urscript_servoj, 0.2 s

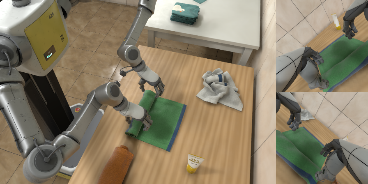R joints 51 50 -79 129 20 -82 90, 545 -115 85, 0 0 -100, 100 8 0, 61, tips 12 13 134, 25 89 135, 7 90 135, -12 89 131. L joints 83 45 -114 126 23 -68 118, 549 68 85, 0 0 -100, -99 12 0, 60, tips 12 -12 134, 25 -88 135, 6 -89 135, -11 -89 131. Torso joints 734. Base. Camera 742 -630 990, -22 59 -78, 95 31 -3
servoj([0.8924, 0.8666, -1.3773, 2.2472, 0.3506, -1.4344, 1.5650]) # right
rq_move(106) # right
set_thumb([0.012, 0.013, 0.134]) # right
set_index([0.025, 0.089, 0.135]) # right
set_middle([0.007, 0.090, 0.135]) # right
set_ring([-0.012, 0.089, 0.131]) # right
servoj([1.4552, 0.7847, -1.9910, 2.2034, 0.4076, -1.1832, 2.0621]) # left
rq_move(107) # left
set_thumb([0.012, -0.012, 0.134]) # left
set_index([0.025, -0.088, 0.135]) # left
set_middle([0.006, -0.089, 0.135]) # left
set_ring([-0.011, -0.089, 0.131]) # left
set_torso([0.734])
set_base([0.000, 0.000, 0.0000])

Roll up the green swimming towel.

servoj([0.9141, 0.8559, -1.3548, 2.1723, 0.3904, -1.3943, 1.5400]) # right
rq_move(153) # right
set_thumb([0.014, 0.024, 0.134]) # right
set_index([0.025, 0.078, 0.135]) # right
set_middle([0.007, 0.079, 0.135]) # right
set_ring([-0.012, 0.078, 0.131]) # right
servoj([1.4734, 0.7735, -1.9821, 2.1182, 0.4480, -1.1057, 2.0165]) # left
rq_move(153) # left
set_thumb([0.014, -0.023, 0.134]) # left
set_index([0.025, -0.077, 0.135]) # left
set_middle([0.006, -0.078, 0.135]) # left
set_ring([-0.011, -0.078, 0.131]) # left
